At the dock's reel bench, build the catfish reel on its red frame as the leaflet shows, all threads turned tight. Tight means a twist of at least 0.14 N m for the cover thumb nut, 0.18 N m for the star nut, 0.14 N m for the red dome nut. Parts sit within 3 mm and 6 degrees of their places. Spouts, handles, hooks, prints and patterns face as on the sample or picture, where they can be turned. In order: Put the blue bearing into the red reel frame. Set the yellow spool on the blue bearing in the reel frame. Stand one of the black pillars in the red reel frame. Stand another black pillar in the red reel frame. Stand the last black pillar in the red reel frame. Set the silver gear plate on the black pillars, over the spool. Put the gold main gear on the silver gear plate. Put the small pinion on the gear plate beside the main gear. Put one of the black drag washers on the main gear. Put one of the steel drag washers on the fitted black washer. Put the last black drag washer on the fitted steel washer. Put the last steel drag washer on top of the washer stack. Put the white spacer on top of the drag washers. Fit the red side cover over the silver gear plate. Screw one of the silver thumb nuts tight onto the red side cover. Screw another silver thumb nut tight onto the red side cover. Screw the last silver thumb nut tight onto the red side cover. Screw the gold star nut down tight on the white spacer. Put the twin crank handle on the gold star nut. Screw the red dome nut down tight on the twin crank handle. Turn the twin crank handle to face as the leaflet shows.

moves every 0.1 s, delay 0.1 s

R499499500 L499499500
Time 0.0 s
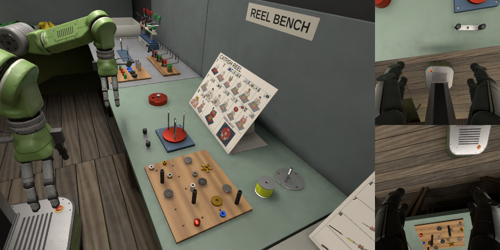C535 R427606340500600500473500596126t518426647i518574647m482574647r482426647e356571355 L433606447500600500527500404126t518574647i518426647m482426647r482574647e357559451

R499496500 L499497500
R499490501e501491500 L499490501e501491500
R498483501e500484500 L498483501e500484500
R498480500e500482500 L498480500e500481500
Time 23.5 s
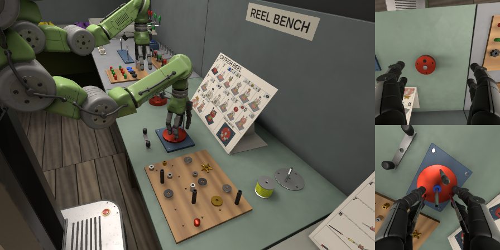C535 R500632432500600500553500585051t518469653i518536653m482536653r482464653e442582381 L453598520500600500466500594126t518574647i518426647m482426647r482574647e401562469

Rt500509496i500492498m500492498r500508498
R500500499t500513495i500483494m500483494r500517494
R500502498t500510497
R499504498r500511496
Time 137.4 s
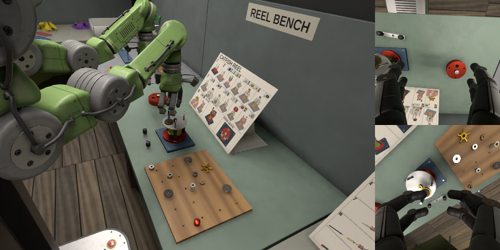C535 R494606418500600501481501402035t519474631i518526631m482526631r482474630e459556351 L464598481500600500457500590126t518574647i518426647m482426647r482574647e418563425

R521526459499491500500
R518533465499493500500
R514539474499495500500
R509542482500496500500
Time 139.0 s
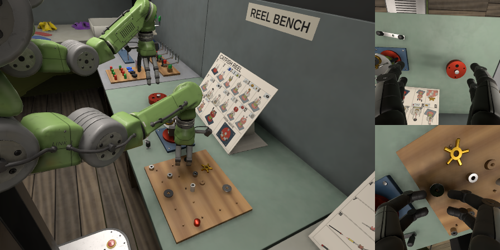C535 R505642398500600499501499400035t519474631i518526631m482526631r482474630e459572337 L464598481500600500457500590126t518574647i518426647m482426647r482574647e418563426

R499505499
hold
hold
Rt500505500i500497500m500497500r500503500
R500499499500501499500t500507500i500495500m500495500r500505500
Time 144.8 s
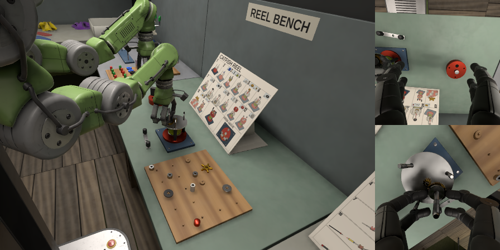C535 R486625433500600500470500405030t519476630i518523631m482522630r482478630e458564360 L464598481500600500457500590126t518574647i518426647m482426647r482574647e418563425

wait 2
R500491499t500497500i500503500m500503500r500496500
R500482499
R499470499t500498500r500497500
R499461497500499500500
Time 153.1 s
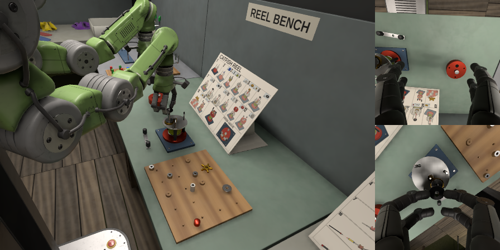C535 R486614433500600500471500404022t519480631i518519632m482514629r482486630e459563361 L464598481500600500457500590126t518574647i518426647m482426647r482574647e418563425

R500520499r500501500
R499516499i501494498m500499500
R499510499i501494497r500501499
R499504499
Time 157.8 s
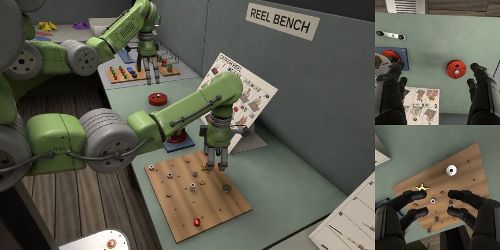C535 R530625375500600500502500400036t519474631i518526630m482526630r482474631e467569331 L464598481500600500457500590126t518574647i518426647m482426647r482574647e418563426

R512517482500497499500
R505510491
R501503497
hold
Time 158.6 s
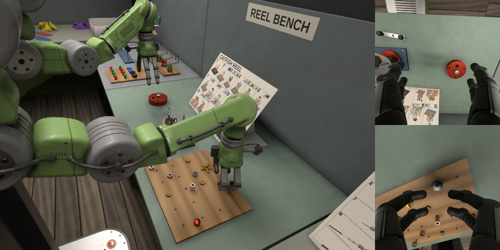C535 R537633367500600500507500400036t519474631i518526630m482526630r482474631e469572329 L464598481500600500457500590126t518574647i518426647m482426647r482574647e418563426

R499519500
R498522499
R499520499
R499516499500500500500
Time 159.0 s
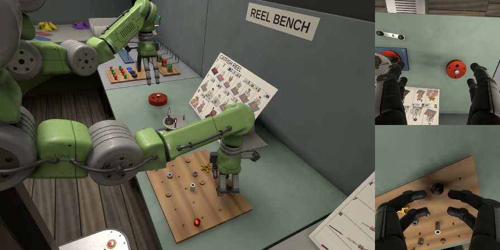C535 R536640367500600500507500400036t519474631i518526630m482526630r482474631e469574329 L464598481500600500457500590126t518574647i518426647m482426647r482574647e418563426

R499511500
R499505500
hold
hold
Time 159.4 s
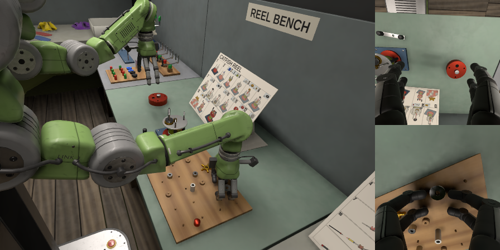C535 R536644367500600500507500400036t519474631i518526630m482526630r482474631e469576329 L464598481500600500457500590126t518574647i518426647m482426647r482574647e418563426

R500499499500501500500t500505500i500498500m500497500r500503500
Rt500507500i500492500m500495500r500505500
Ri500495500
R499500499i500495500m500495500r500505499
R499500499500499500500i500495500m500495500r500505500
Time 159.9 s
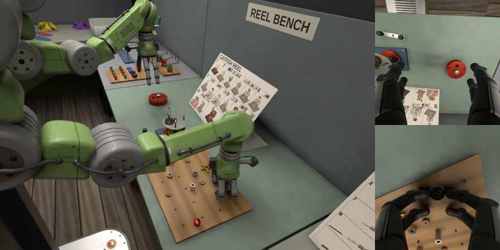C535 R537644367500600500506500400025t519480631i518521630m482522630r482478631e469576329 L464598481500600500457500590126t518574647i518426647m482426647r482574647e418563426

Rt499496499i500500501m500495500r500505500
Rt500499499i500497499m500498499r500502499
R499500499t500501498i500496498m500497498r500503498
hold
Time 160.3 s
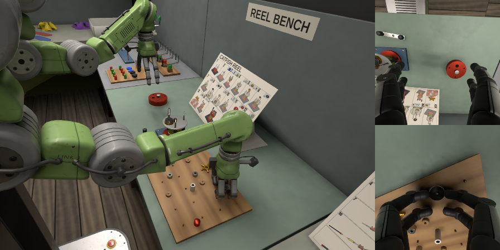C535 R536644367500600500507500400025t518478630i518520631m482517630r482483630e469576329 L464598481500600500457500590126t518574647i518426647m482426647r482574647e418563426

R499498499t500504499i500494498m500496499r500504499
R499493499t500505499m500496499r500504499
R499487500i500493498r500504499
R497480504500501500500t500506498i500492497m500497499r500503499
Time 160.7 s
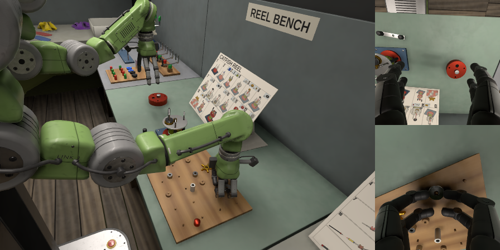C535 R536643367500600500507500400023t519479630i518518630m482514628r482486629e469575329 L464598481500600500457500590126t518574647i518426647m482426647r482574647e418563426

R492474510500502500500
R483471521500504500500
R474472533500505500500
R470473539500506500500t500505498i500493498m500501501r500499501
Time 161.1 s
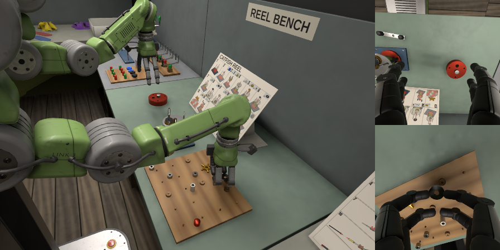C535 R533633372500600500504500400022t519480631i518518631m482511628r482489628e467573330 L464598481500600500457500590126t518574647i518426647m482426647r482574647e418563426

R469475540500506501500i500494498
R469476541500506501500t500504498m500502501r500498501
R469476541500507500500t500503498i500495498m500502501r500498501
R468477541501507500500i500496498m500503501r500497501
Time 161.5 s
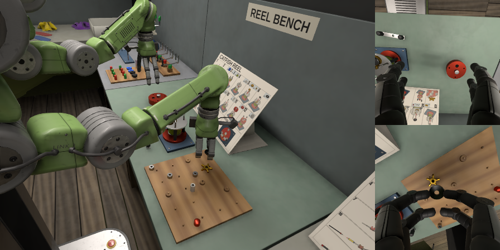C535 R520622389500600500495500400022t519480631i518518631m482512628r482488629e464570336 L464598481500600500457500590126t518574647i518426647m482426647r482574647e418563426

R468476540501506501500
R469476540500506501500t500502499i500497499m500502501r500498501
R469476541500507501500i500496498
R469477541501507500500t500503499i500495498m500499500r500501500
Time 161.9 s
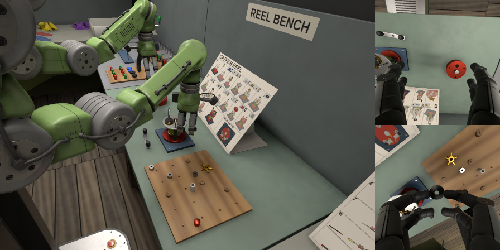C535 R506612407500600500485500401022t519480631i518518631m482515629r482485629e463565345 L464598481500600500457500590126t518574647i518426647m482426647r482574647e418563426

R469479540501506500500t500504498i500494497m500498499r500502499
R469484540501506501500i500493497r500503499
R471492537500506501500m500498499
R479505526501505500500i500494497
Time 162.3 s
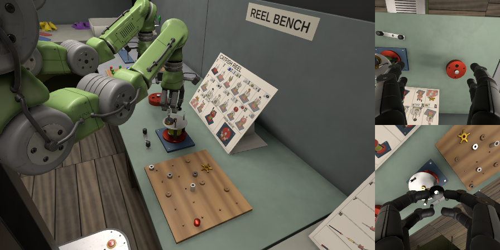C535 R492604425500600500475500403022t519480631i518518631m482514629r482487629e461560357 L464598481500600500457500590126t518574647i518426647m482426647r482574647e418563425

R488514514
R495512504501501500500m500501500r500499500
Rt499503499i500495498m500501501
Rm500502501r500498501
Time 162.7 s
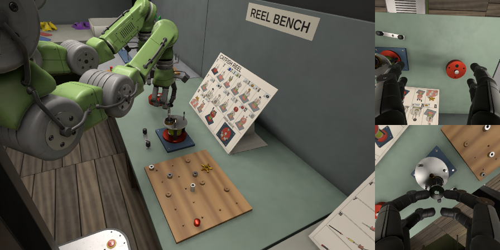C535 R486608433500600499470499404022t519480631i518518631m482513629r482488629e459561362 L464598481500600500457500590126t518574647i518426647m482426647r482574647e418563425

Ri500496498
R500500499r500498501
R500504499
R499508498m500501500
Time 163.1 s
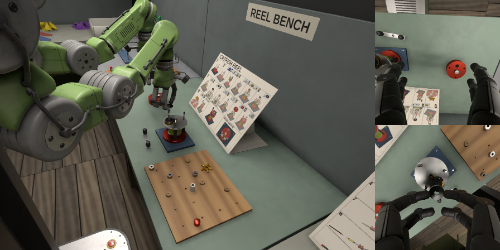C535 R486608433500600500470500404022t518480631i518518631m482514629r482486630e459561362 L464598481500600500457500590126t518574647i518426647m482426647r482574647e418563425

R499512497
R500516498
R500522499t500503498i500494497m500498499r500502499
R500524499t500504498i500493497m500497499r500503499
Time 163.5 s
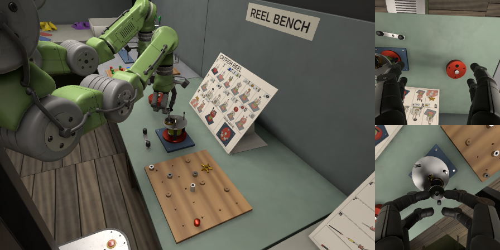C535 R486613433500600500470500404022t518480631i518519631m482515630r482485630e459564362 L464598481500600500457500590126t518574647i518426647m482426647r482574647e418563425

R499521499i500492497
R499514498r500502499
R499506498i500493497
Ri500494497m500501500r500499500
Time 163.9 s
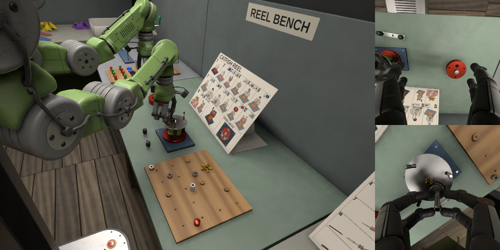C535 R486622433500600500470500404022t518480631i518519631m482512629r482488629e459568361 L464598481500600500457500590126t518574647i518426647m482426647r482574647e418563425

Rt501503499i500495498
R500500499m500502501r500498501
Ri500496498m500502501r500498501
Rt500502499i500497499m500501501
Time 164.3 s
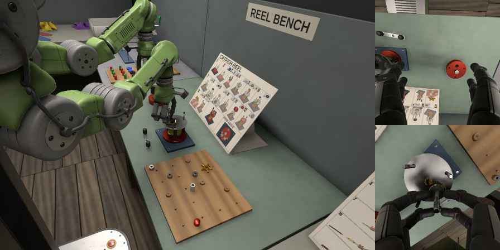C535 R486623433500600500470500404022t519480631i518519631m482513629r482487629e459568361 L464598481500600500457500590126t518574647i518426647m482426647r482574647e418563425

Rt499500500i500499500m500499500r500501500
Rt500499500i500501500m500500499r500501499
Rt500498500i500502500m500501499r500499499
Rt500497500i500503500m500502499
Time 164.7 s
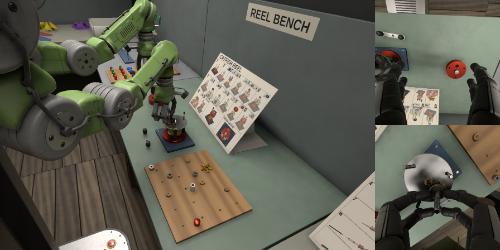C535 R486623433500600500470500404023t518480631i518519631m482514629r482487629e459568361 L464598481500600500457500590126t518574647i518426647m482426647r482574647e418563426

Rt500497500i500503500m500503500r500497500
Rt500497500i500504500m500507501r500493501
Rt500499500i500502500r500493502
Rm500505501r500494501
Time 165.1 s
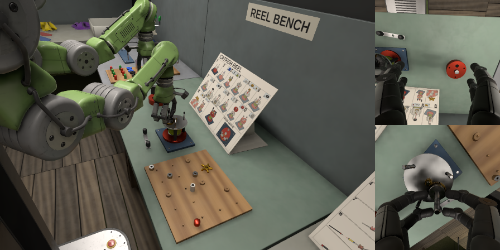C535 R486623433500600500470500404029t518476631i518522631m482517629r482484629e459568361 L464598481500600500457500590126t518574647i518426647m482426647r482574647e418563425

Rm500503501r500496501
Rt500501499
hold
Ri500500499
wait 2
R499490499
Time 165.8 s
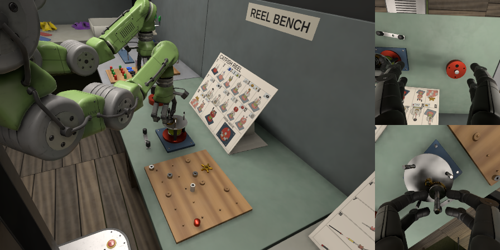C535 R486623433500600500470500404030t518477630i518523631m482522630r482477630e459568361 L464598481500600500457500590126t518574647i518426647m482426647r482574647e418563425

R499479499
R499468499
R500462498
R500464498
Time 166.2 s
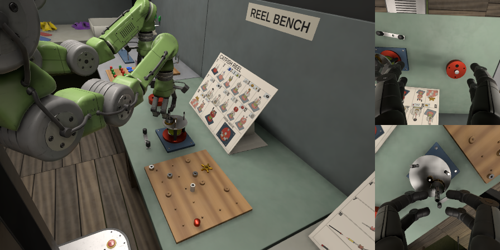C535 R486615433500600500470500404030t518477630i518523630m482522630r482477630e459565361 L464598481500600500457500590126t518574647i518426647m482426647r482574647e418563425

R499471498
R499484499
hold
hold
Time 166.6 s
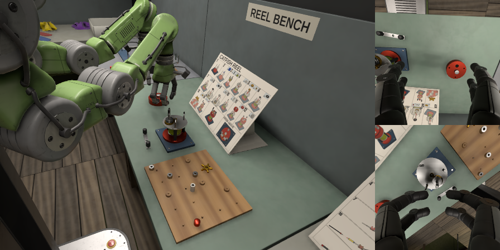C535 R486603433500600500470500404030t518477630i518523630m482522630r482477630e459559362 L464598481500600500457500590126t518574647i518426647m482426647r482574647e418563425

R500499498
hold
Rt500498503i500502503m500503503r500498503
Rt500489510i500512511m500513511r500487511
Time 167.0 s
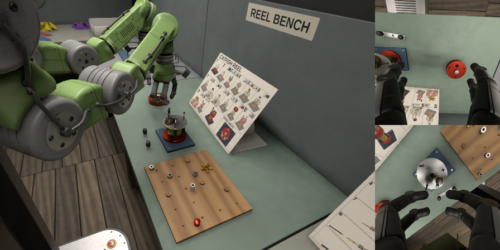C535 R486603433500600500470500404030t518477630i518523630m482522630r482477630e459559362 L464598481500600500457500590126t518574647i518426647m482426647r482574647e418563425

Rt500471517i500531517m500532517r500469517
Rt500460514i500539514m500539514r500461514
Rt500463506i500534506m500534506r500466506
Rt500477499i500523499m500523499r500477499
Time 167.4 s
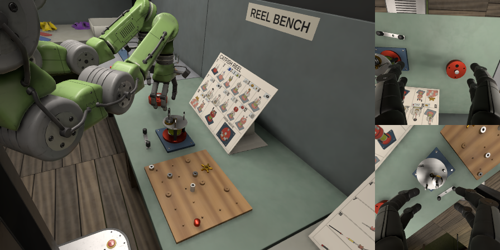C535 R486603433500600500470500404085t519450647i518551647m482551647r482449647e459559362 L464598481500600500457500590126t518574647i518426647m482426647r482574647e418563425

Rt500489498
Rt500496499m500506499
hold
Ri500501500
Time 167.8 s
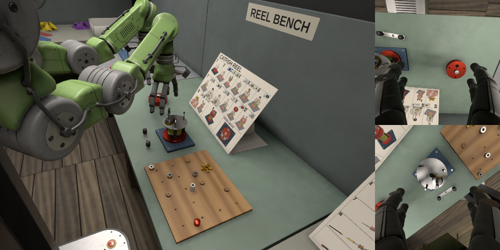C535 R486603433500600500470500404126t519426646i518573646m482574646r482427647e459559362 L464598481500600500457500590126t518574647i518426647m482426647r482574647e418563425

R500500498t500509500i500494500m500493500r500506500
R501500497t500513500i500488500m500488500r500512500
R503501494t500512500i500488500m500488500r500512500
R505502492t500508500i500489500m500489500r500511500
R507503490t500506500i500488500m500489500r500511500
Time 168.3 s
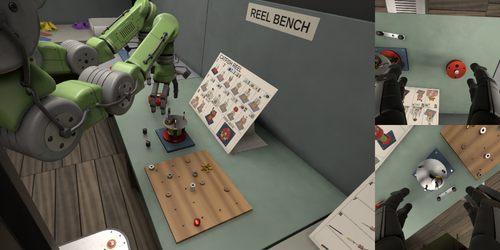C535 R487603432500600500470500404109t519438647i518563647m482563647r482437647e460559362 L464598481500600500457500590126t518574647i518426647m482426647r482574647e418563425

R508503489t500505500i500488500m500489500r500512500
R509504488t500505500i500488500m500489500r500511500
R511506486t500506500i500488500m500489500r500511500
R513507484t500507500i500488500m500488500r500512500
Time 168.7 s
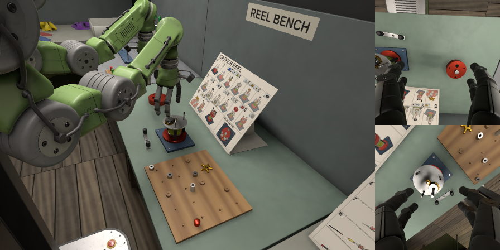C535 R490605428500600500470500404088t519445647i518550647m482551647r482450647e461561359 L464598481500600500457500590126t518574647i518426647m482426647r482574647e418563425

R514507482t500508500i500488500m500488500r500512500
R515506481t500509500i500488500m500488500r500512500
R514507481t500509500i500488500m500488500r500512500
R513508480t500509500i500488500m500488500r500512500
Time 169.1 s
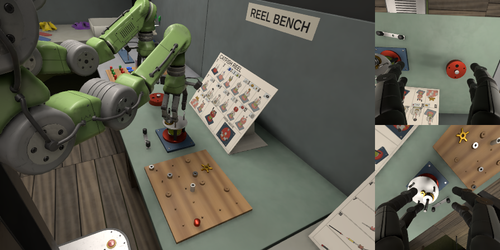C535 R497608421500600500470500404065t518454647i518536647m482537647r482464647e462563354 L464598481500600500457500590126t518574647i518426647m482426647r482574647e418563425

R512507479t500511500i500488500m500488500r500512500
R512507479t500512500i500495500m500489500r500507500
R511507478t500512500i500495500m500494500r500506500e501501487
R510507478t500513500i500496500m500496500r500504500
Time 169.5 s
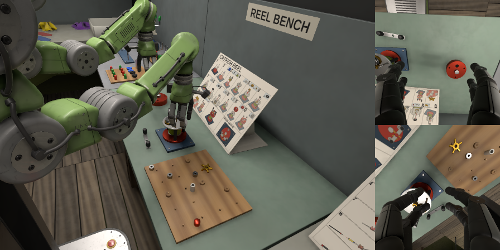C535 R503612413500600500470500404039t518467647i518523647m482523647r482477647e463566349 L464598481500600500457500590126t518574647i518426647m482426647r482574647e418563426

R509507478t500502499i500495499m500496499r500505499
R508507477t500505498i500490497m500490497r500510497
R507506476t500504500i500499500m500499500r500501500
R506506476t500505499i500497499m500497499r500503499
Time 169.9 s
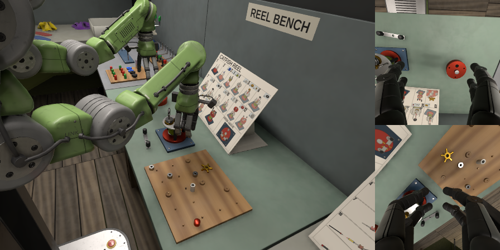C535 R507615404500600500470500404025t518476646i518517646m482517646r482483646e462567342 L464598481500600500457500590126t518574647i518426647m482426647r482574647e418563425

R505505476t500506499i500494498m500495498r500506498
R503505475t500499501i500503501m500503501r500497501
R501505475t500500501
R500505475m500506502
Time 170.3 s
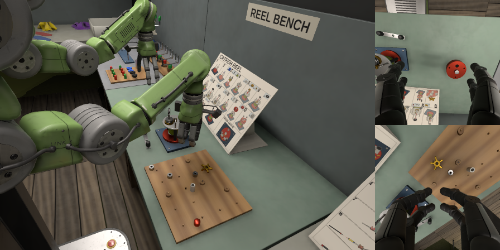C535 R510617394500600500470500404014t518482645i518513645m482513645r482487645e460569336 L464598481500600500457500590126t518574647i518426647m482426647r482574647e418563426

R499505475
R498505475
R497505475
R498505476
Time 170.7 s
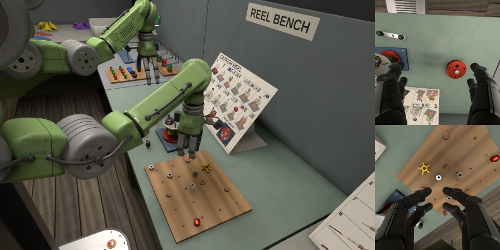C535 R509620383500600500470500404021t518481646i518519647m482518647r482482647e456571329 L464598481500600500457500590126t518574647i518426647m482426647r482574647e418563426

R498506476
R498507478
R498507481
R498507484
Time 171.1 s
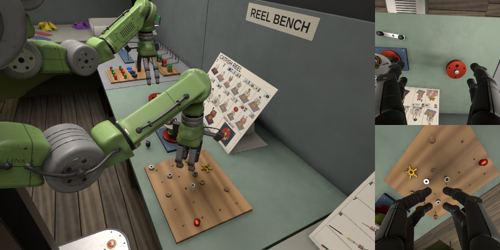C535 R509622373500600500470500404021t518481646i518519647m482519647r482481647e452573323 L464598481500600500457500590126t518574647i518426647m482426647r482574647e418563426

R498508486
R499508490
R499507494
R499505497
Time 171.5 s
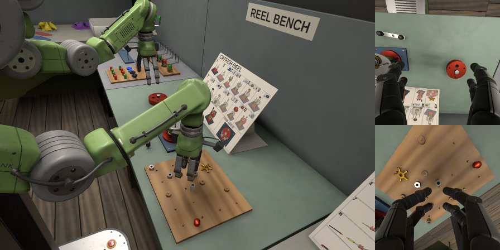C535 R509626368500600500470500404021t518481646i518519647m482519647r482481647e449574320 L464598481500600500457500590126t518574647i518426647m482426647r482574647e418563426

R499502498
hold
hold
hold
R500509499
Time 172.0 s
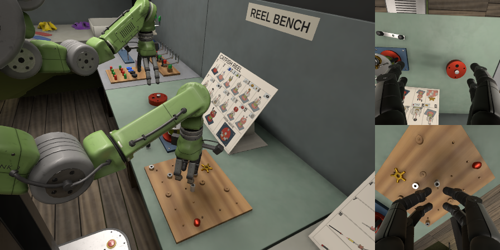C535 R509627367500600500470500404021t518481646i518519647m482519647r482481647e448575319 L464598481500600500457500590126t518574647i518426647m482426647r482574647e418563426

R500518499
R500522499
R500521499
R500516499
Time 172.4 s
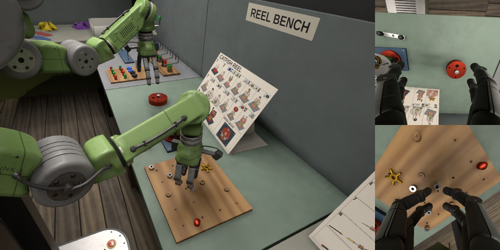C535 R509634367500600500470500404021t518481646i518519647m482519647r482481647e448577319 L464598481500600500457500590126t518574647i518426647m482426647r482574647e418563426

R499511499
R499506499
hold
hold
